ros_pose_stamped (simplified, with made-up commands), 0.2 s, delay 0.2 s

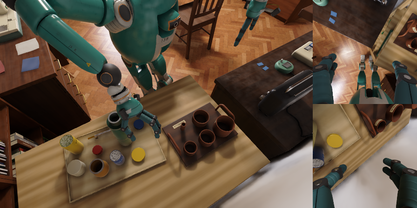R 413 -531 207, 63 -16 -76, 70 55 46, 85, tips 0 -52 145, 12 50 147, -12 50 147. L 490 81 292, 0 -1 -100, 0 -100 1, 126, tips 0 75 145, 12 -74 147, -12 -74 147. Base. Camera 588 -661 742, -35 41 -84, 79 61 -3
right_pose: {position: {x: 0.4132, y: -0.5307, z: 0.2073}, orientation: {x: 0.467, y: 0.815, z: 0.093, w: 0.331}}
right_gripper: {position: 0.0851}
right_thumb: {thumb_x: 0.0000, thumb_y: -0.0519, thumb_z: 0.1454}
right_index: {index_x: 0.0115, index_y: 0.0503, index_z: 0.1469}
right_middle: {middle_x: -0.0115, middle_y: 0.0503, middle_z: 0.1469}
left_pose: {position: {x: 0.4903, y: 0.0810, z: 0.2916}, orientation: {x: 1.000, y: 0.001, z: -0.001, w: 0.003}}
left_gripper: {position: 0.1261}
left_thumb: {thumb_x: 0.0000, thumb_y: 0.0751, thumb_z: 0.1454}
left_index: {index_x: 0.0115, index_y: -0.0741, index_z: 0.1465}
left_middle: {middle_x: -0.0115, middle_y: -0.0741, middle_z: 0.1465}
base: {forward: 0.0000, left: 0.0000, turn_left: 0.000}

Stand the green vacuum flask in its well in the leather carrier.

right_pose: {position: {x: 0.3804, y: -0.5496, z: 0.2003}, orientation: {x: 0.551, y: 0.803, z: 0.054, w: 0.221}}
right_gripper: {position: 0.0855}
right_thumb: {thumb_x: 0.0000, thumb_y: -0.0520, thumb_z: 0.1454}
right_index: {index_x: 0.0115, index_y: 0.0506, index_z: 0.1468}
right_middle: {middle_x: -0.0115, middle_y: 0.0506, middle_z: 0.1468}
left_pose: {position: {x: 0.4902, y: 0.0810, z: 0.2919}, orientation: {x: 1.000, y: 0.001, z: 0.000, w: 0.003}}
base: {forward: -0.0001, left: -0.0001, turn_left: 0.000}
